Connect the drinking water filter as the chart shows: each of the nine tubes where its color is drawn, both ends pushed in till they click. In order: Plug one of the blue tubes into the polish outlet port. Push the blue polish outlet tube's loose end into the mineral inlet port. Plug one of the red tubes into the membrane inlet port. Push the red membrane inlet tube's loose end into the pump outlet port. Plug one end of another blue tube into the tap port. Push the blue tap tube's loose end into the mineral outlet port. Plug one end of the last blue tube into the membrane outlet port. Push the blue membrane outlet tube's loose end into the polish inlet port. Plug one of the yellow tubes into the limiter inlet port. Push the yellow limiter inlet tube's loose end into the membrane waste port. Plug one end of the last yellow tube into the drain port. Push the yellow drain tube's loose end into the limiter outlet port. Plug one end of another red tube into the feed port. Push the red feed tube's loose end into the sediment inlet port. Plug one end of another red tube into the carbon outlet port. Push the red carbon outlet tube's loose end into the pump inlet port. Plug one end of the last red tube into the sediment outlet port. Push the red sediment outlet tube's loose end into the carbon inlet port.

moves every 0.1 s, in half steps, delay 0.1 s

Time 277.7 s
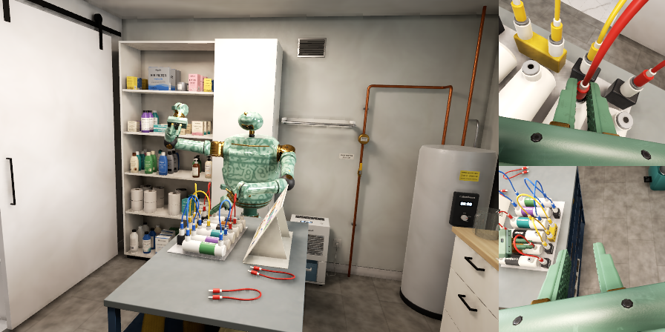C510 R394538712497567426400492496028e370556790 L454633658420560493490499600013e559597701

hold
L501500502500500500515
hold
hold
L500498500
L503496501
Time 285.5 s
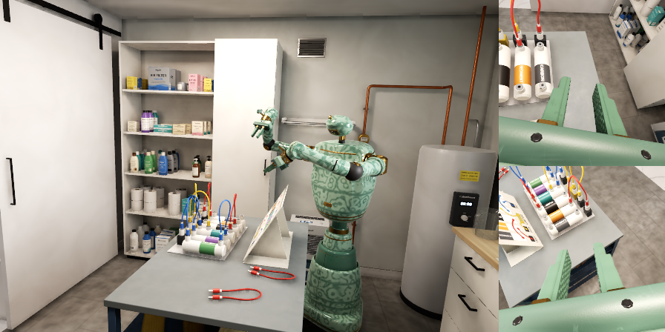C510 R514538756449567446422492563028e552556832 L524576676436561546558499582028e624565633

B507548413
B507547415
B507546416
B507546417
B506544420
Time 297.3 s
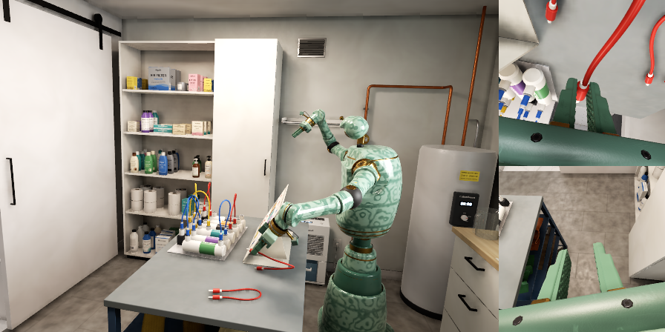C510 R578538795426567500493492599028e655556822 L510627538444579525466506406013e604577559

L506396500498498501500
L508396506497496499500
L507396510496496499500
L505398517495494497500
L503406522493494498500
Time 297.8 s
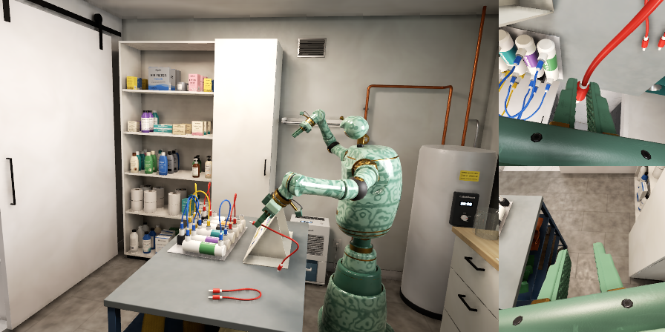C510 R578538795426567500493492599028e655556822 L512596539443579522468504405013e608566556

L501420523493494498500
L498438521496494499500
L497456518
L498472513498498501500
L500486508
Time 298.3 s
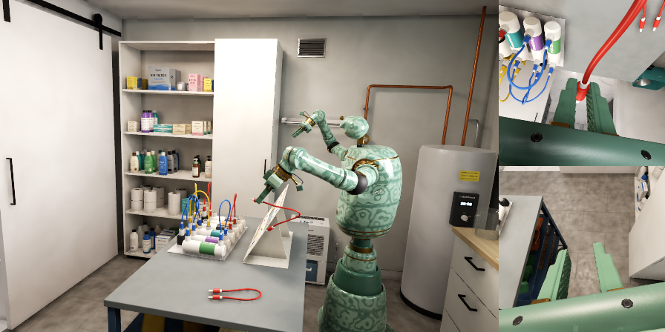C510 R578538796426567500493492599028e655556822 L512580544443581516473500404013e607562557

hold
hold
hold
hold
L500500500
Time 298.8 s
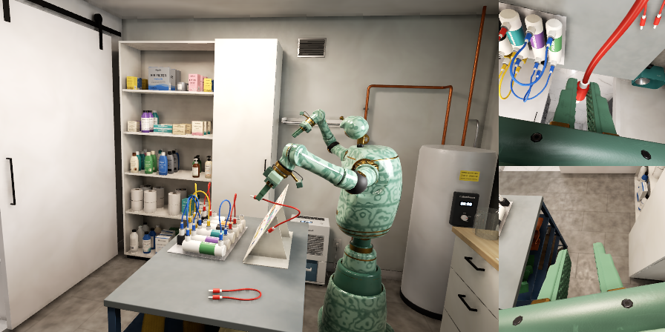C510 R578538795426567500493492599028e655556822 L512578545443581516473500404013e607562557

hold
L500500500
hold
L500500500
hold
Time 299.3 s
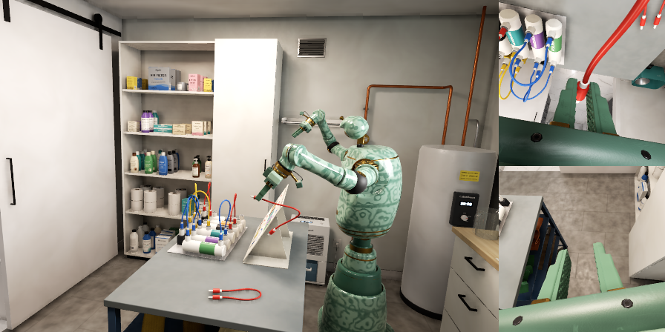C510 R578538796426567500493492599028e655556822 L511578545443581516473500404013e606562557

hold
B500498503
B500495509
B500491517
B499487524
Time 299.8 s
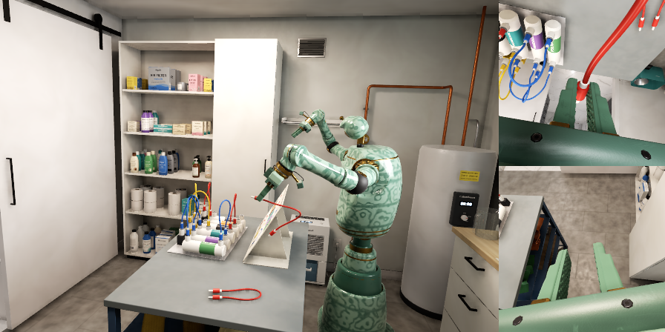C510 R577537795426567500492492599028e654556823 L513579544443581515474500403013e608562557

B499483530
B500479537
B500475544
B500472549
B500469555
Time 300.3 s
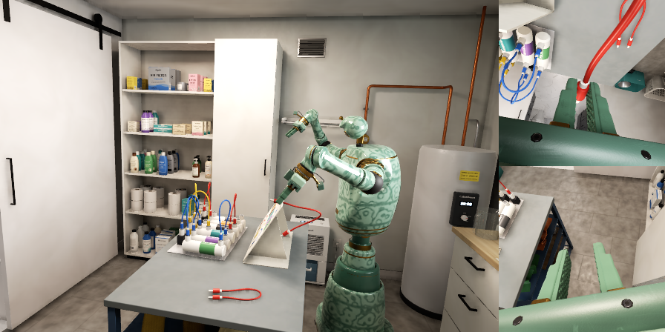C510 R565537793427567491480492598028e639556829 L533579536442581508486500401013e625562560

B500466561
B500463566
B501461569
B501459574
B501457577
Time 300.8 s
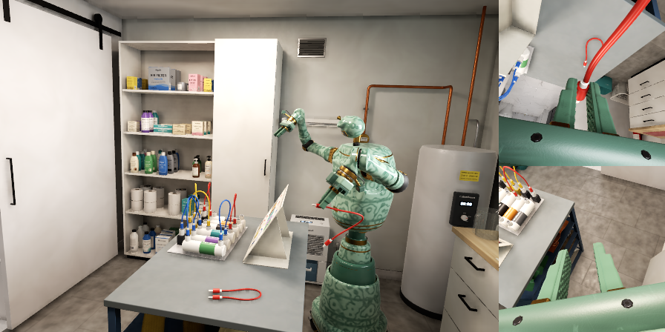C510 R543537784431567472456492589028e601556838 L576578527441581493511500401013e663562575

B501454581
B501453584
B501453584
B501452585
B502451588
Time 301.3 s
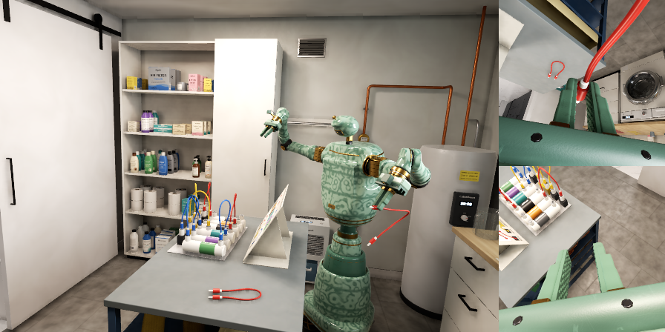C510 R520537766443567453431492572028e559556835 L629578531446581476541500409013e698562604

B502451586
B501452585
B501453584
L502500499502500499500 B501453584
B501455581
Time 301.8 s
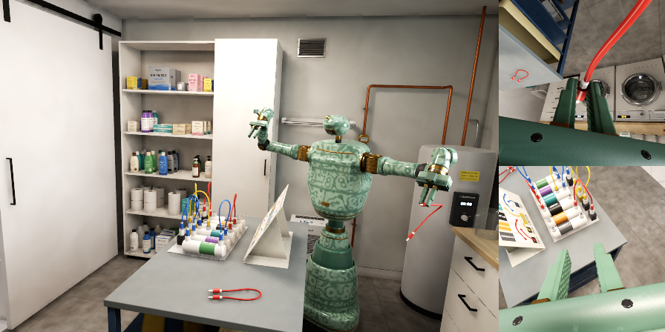C510 R504537741460567438412492547028e519556818 L681578551456581460567500426013e722562642

B501456578
B501458575
B501460570
B500462567
B500465562
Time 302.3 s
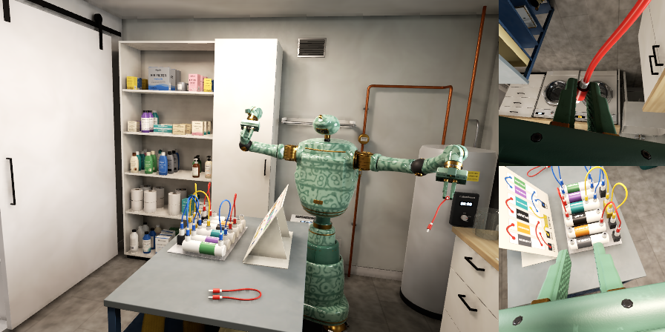C510 R496537715479567429403492521028e490556795 L718578582469581450585500447013e733562679

B500468557
B500471551
B500475545
B500478539
B500482533
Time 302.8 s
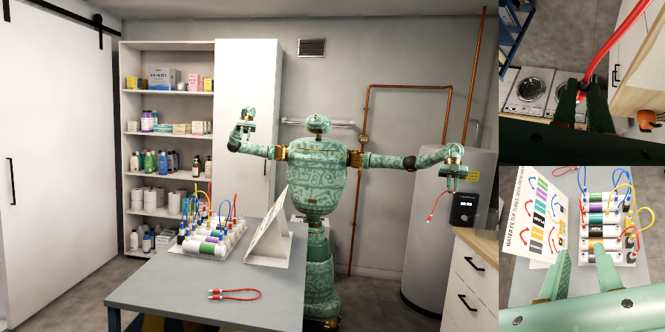C510 R495538698492567427400492503028e476556778 L737578607478581446593500463013e735562702

B500486526
B500489519
B499493511
hold
hold
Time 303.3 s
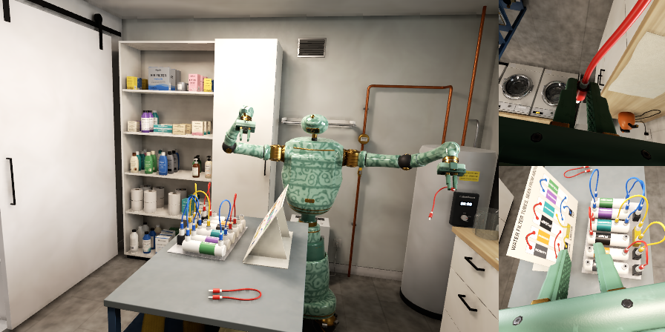C510 R495538689499567426400492494028e470556768 L745578620483581444596500472013e734562714

hold
hold
hold
hold
hold
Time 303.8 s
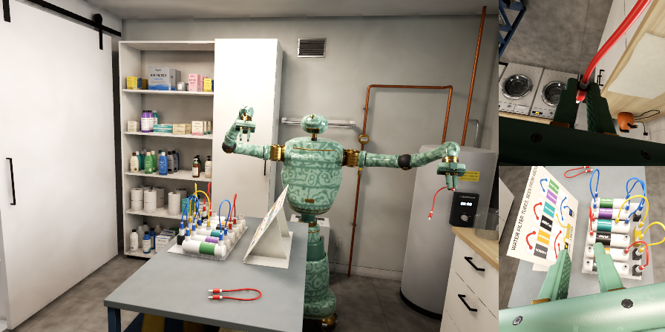C510 R495538690499567426400492494028e470556768 L745578620483581444596500472013e734562714

hold
hold
hold
B500499500
B500495500
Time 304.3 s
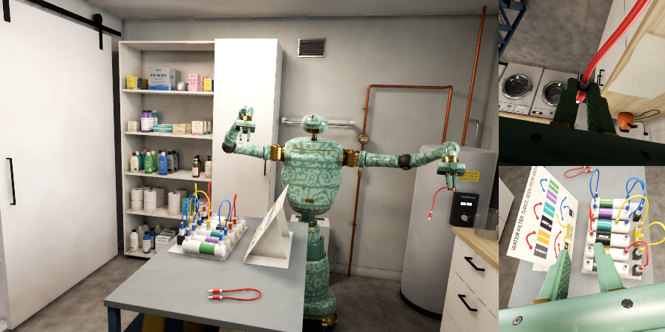C510 R495538690499567426400492494028e470556768 L745578620483581444596500472013e734562714

B500490500
B501484500
B501478500
B501473500
B501468501
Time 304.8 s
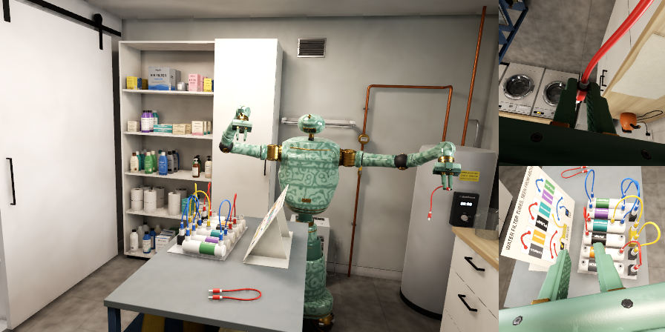C510 R488538691499567426401492494028e461556769 L737579621483581444596500472013e725562716

B502463501
B502459500
B502454500
B502450500
B502446501
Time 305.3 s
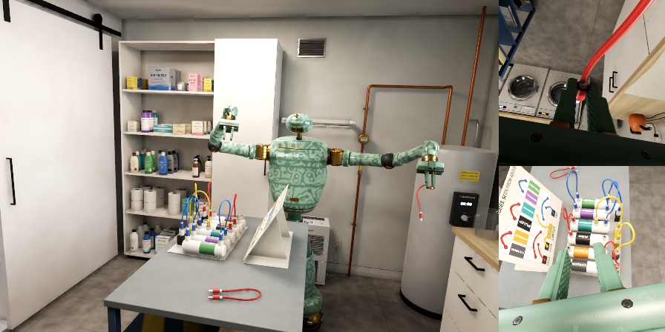C510 R469538693499567426401492494028e444556772 L719579624483581444596500472013e708562719

B502443501
B502440500
B502439500
B503437501
B503435501
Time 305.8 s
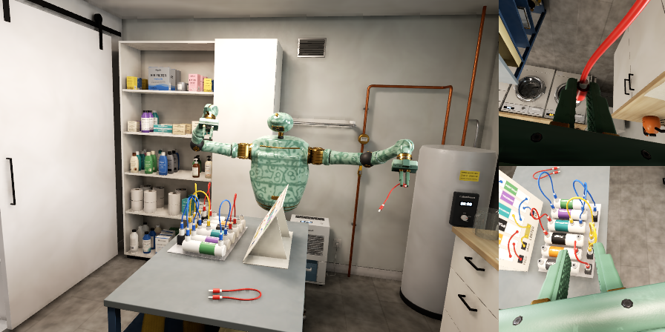C510 R436537699499567426401492494028e407556777 L686579630483581444596500472013e671562725

B502435500
B502436500
B503434501
B503436501
B503437500
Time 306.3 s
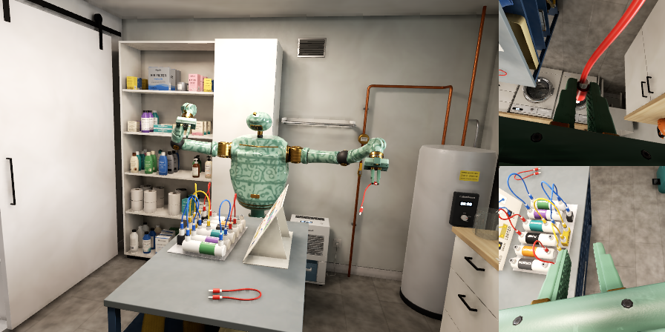C510 R406537703499567426401492494028e380556781 L655578635483581444596500472013e644562729

B502440500
B502441501
B502445501
B502448500
B502451500
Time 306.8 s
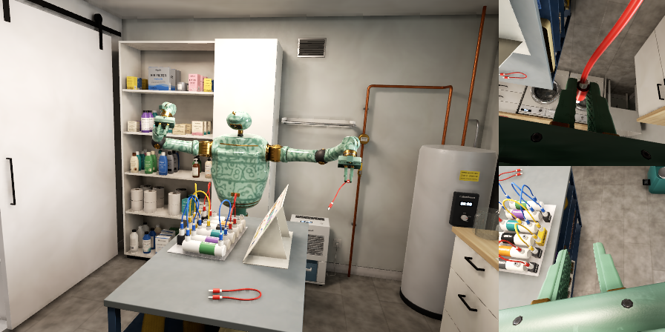C510 R371538708499567426401492494028e343556786 L621578640484581444596500472013e607562735

B502455500
B502458500
B501463500
B501469501
B501474501
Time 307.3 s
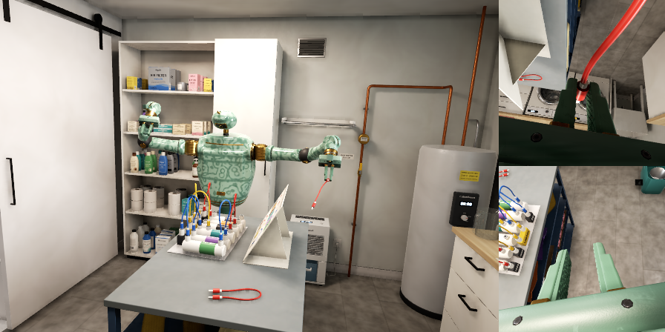C510 R351538711499567426401492494028e325556789 L601578643484581444596500472013e590562737

B501479500
B501485500
B500491500
hold
hold
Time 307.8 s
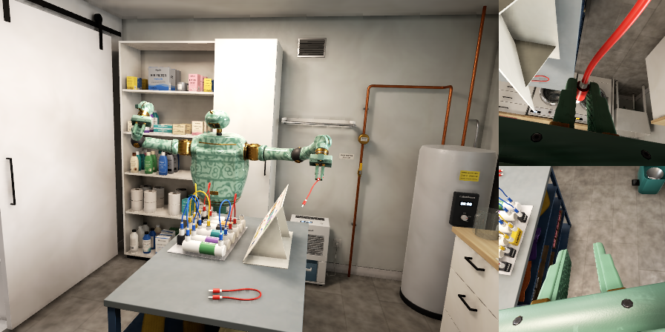C510 R341538712499567426401492493028e315556790 L591578644484581444596500472013e580562739

hold
hold
hold
hold
hold
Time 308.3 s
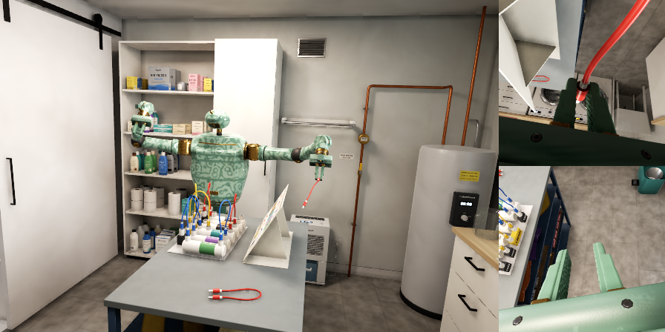C510 R341538712499567426401492494028e315556790 L591578645484581444596500472013e580562739

hold
hold
hold
hold
hold
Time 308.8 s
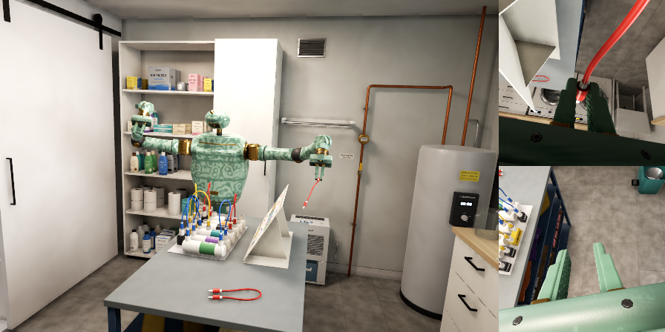C510 R341538712499567426401492493028e315556790 L591578645484581444596500472013e580562739

L484504516
L468508533501504496500
L459510544504514486500
L456510547506524479500
L454512546509530476500
